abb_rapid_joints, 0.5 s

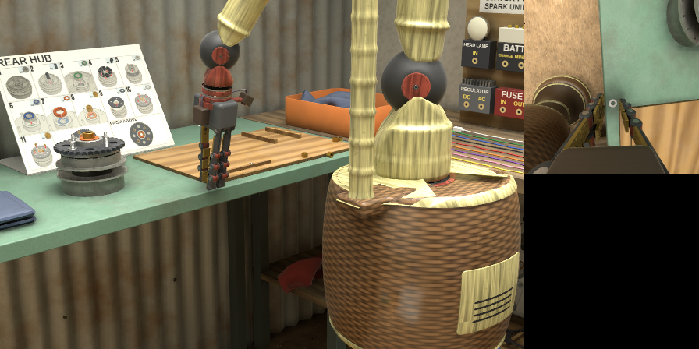R joints -48 -4 35 117 -16 25 -35, 341 293 870, 17 2 -99, 98 11 17, 30. Torso joints 152. Base. Camera -975 1071 1306, 79 -55 -27, -57 -82 -1
MoveAbsJ [-47.6,-4.1,35.4,117.1,-15.7,25.0,-35.0], vmax, fine, tool0;
g_MoveTo 30.1;
Set_torso [151.8];
Set_base [0.0,0.0,0.0];

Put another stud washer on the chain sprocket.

MoveAbsJ [-48.0,-3.4,36.8,116.8,-17.8,22.9,-33.5], vmax, fine, tool0;
g_MoveTo 35.1;
